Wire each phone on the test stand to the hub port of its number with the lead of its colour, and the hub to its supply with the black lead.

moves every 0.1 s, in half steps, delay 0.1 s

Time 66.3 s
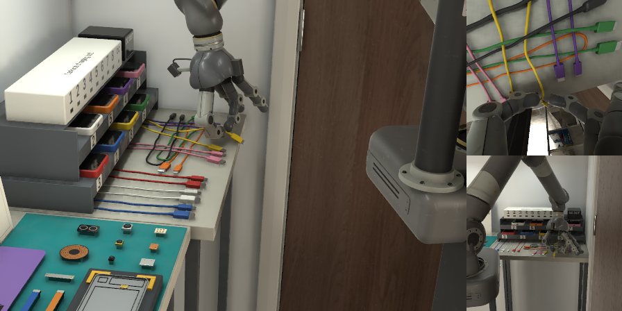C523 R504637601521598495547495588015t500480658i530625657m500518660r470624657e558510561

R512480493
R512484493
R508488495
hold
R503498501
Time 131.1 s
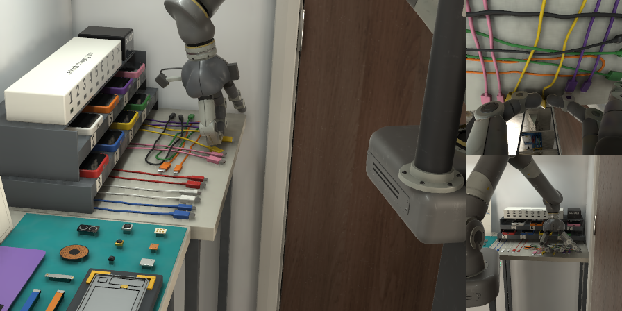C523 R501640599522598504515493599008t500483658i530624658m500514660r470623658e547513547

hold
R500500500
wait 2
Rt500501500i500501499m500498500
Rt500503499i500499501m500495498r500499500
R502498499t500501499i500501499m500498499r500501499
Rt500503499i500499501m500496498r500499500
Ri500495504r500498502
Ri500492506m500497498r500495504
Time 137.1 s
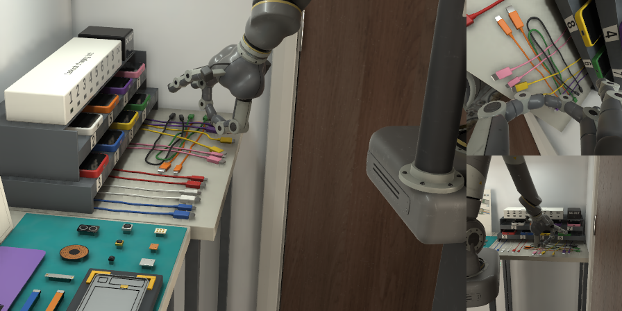C523 R497628590458587527442451565000t500490655i530606671m500508657r470612668e583492545

R491496501504472507500t500497501i500510493r500507494
R490496499507468503500i500499501m500500499r500501499
R488498496507466500500t500506496m500491494r500499501
R488498500508466502500t500511493i500495504m500482489r500498502
R488498500508466502500t500513492i500493505m500481487r500496503e528514553
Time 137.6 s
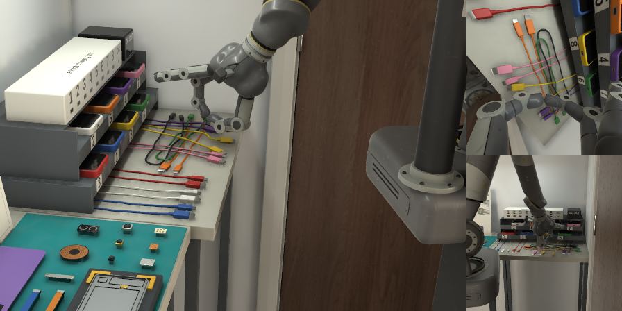C523 R494627590448584518427446543000t500488656i530619662m500508657r470617664e590494557

R485498498509462499500t500508496i500491507m500488493r500490507e532520562
R482498497514450496500t500503498i500492506m500494497r500492506e540530579
R480496498517442497500t500499500i500492505m500500501r500492505
R477496498519440497500t500497501i500493505m500504502r500492505
R475498497525432494500t500497501i500501500r500499500
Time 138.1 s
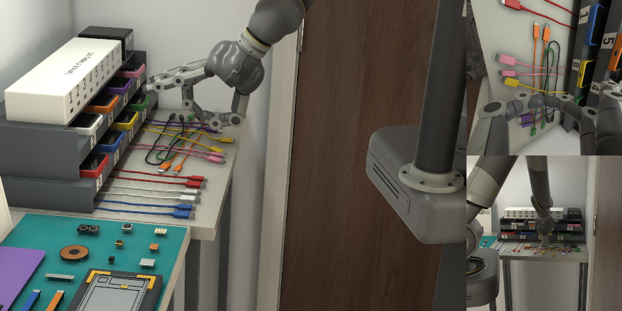C523 R489626589445583505416445500000t500488656i530607671m500508658r470607671e600502578

R471500495530424491500i500502498r500502498
R469500496533420489500t500503499i500508495m500495497r500505496
R470500493535420488500t500509495m500486491r500501499
R472504489538424486500t500513492i500506496m500480487r500496502
R475506487542428481500t500510494i500499501m500486491r500492505
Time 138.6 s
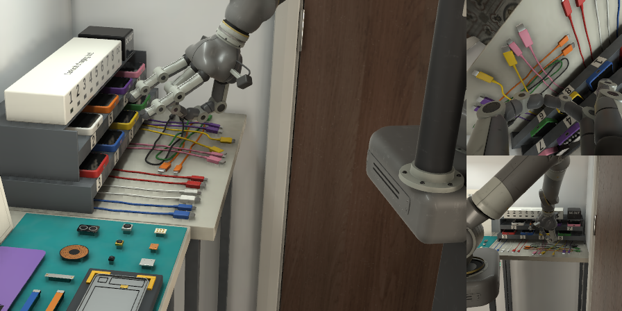C523 R481626587455589494439464429000t500489655i530610669m500507657r470607670e598518595

R476504489542438481500t500505497i500492505m500492495r500492505
R479504492538448486500t500501499i500490506m500498499r500491504
R476506496528456487500t500497501i500492505m500504502r500491504
R474508500519464486500t500496501i500499500m500505502r500496501
R478506502511476488500t500497501i500505497r500505498
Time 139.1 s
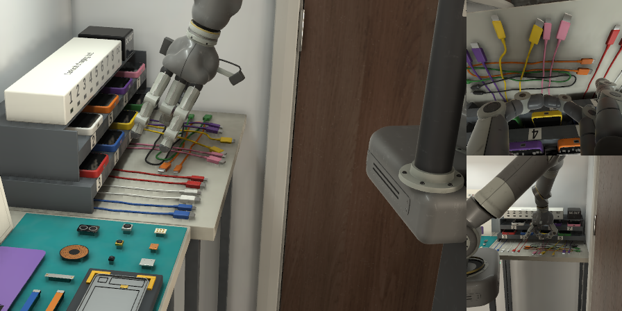C523 R475628585469595504483499401000t500487656i530602674m500509657r470595676e583519591

R490502499t500502500i500509494m500497499r500511494
Rt500508496i500506496m500487493r500511494
Rt500514492m500480487r500504498
Rt500512493i500501499m500482489r500502499
Rt500511494i500511492r500511493
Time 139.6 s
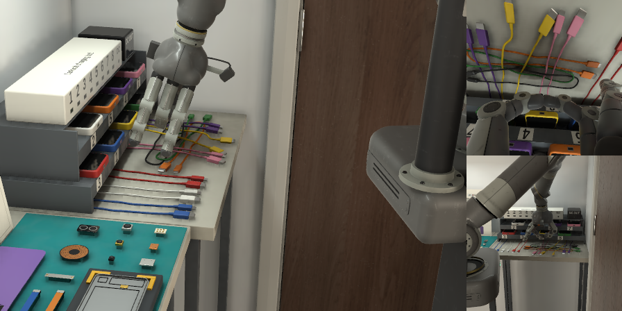C523 R473629585473596505490503400000t500489655i530609669m500507656r470605671e581519591

Rt500511494i500513491r500513491
Ri500512491r500513491
Ri500508493m500483489r500512491
Rt500511494m500482489
Rt500512494i500505496r500507494
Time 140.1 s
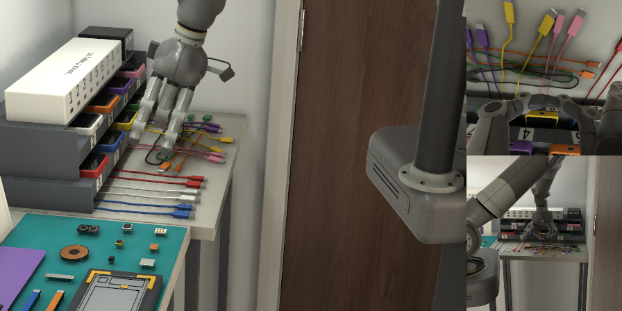C523 R473629585473596505490503401000t500490655i530622659m500507657r470621660e581519590

Ri500505496
hold
Ri500501499
Ri500500499
Ri500501499
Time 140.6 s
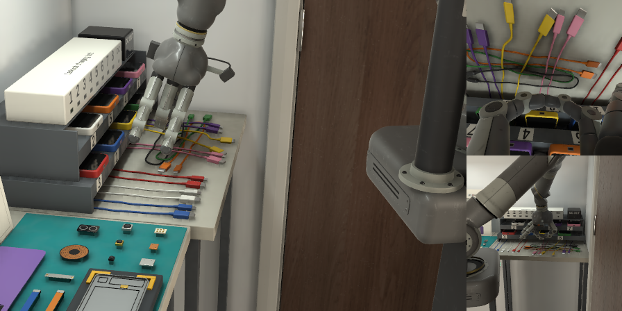C523 R473629585473596505490503401000t500490656i530626656m500507657r470626656e581519590

Ri500503497
Rt500507496i500501499m500486492r500499501
R511494495494514499500t500488502m500512503
R528486487487534499500m500513503
R544478480482552502500t500489502i500502498e535470485
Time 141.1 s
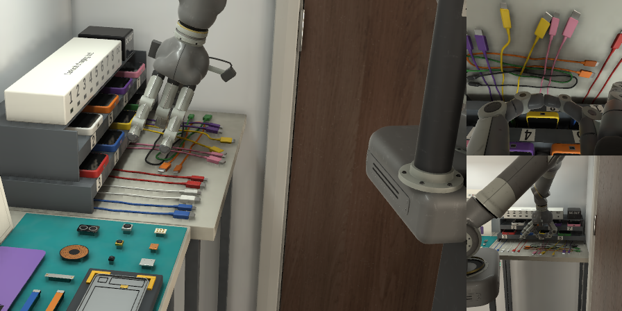C523 R476627584474596504478498402006t500484657i530623659m500513659r470625656e583517589

R555474475479566504500t500494501m500506501e549460476
R557474471477576505500t500498500e548450463
R557478462478582502500e539446449
R551484456478586499500m500499500
R543490452476590496500t500501500
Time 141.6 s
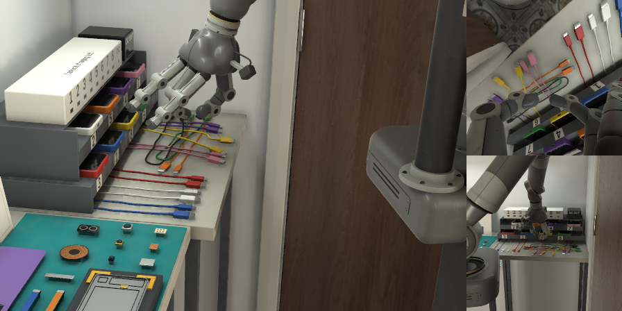C523 R491621575474596504419480445018t500479657i530623659m500519660r470625657e594503577

R539494449477592493500
R533500447480592491500
R526506444484592489500m500499500
R522510444485592488500e468486456
R519514448488592484500e463496471
